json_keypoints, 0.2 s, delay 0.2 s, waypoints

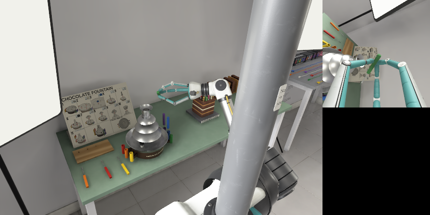R 680 -329 376, 68 71 -19, 62 -42 66, 7, tips 0 -15 199, 5 5 198, -5 5 197. Base. Camera -152 229 907, 70 -48 -52, -56 -83 1
{"arm": {"points": [598.4, -413.8, 398.0, 672.1, -323.5, 366.5, 688.8, -334.9, 384.5], "thumb": [0.0, -14.6, 198.9], "index": [5.2, 5.5, 197.5], "middle": [-5.4, 5.5, 197.4]}, "base": [0.0, 0.0, 0.000]}

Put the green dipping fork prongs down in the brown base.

{"arm": {"points": [598.8, -502.1, 271.1, 674.7, -409.4, 258.7, 689.1, -423.3, 259.2], "thumb": [0.0, -3.3, 195.1], "index": [-2.8, -1.6, 193.8], "middle": [1.6, -2.2, 193.6]}, "base": [-0.1, -0.4, 0.000]}
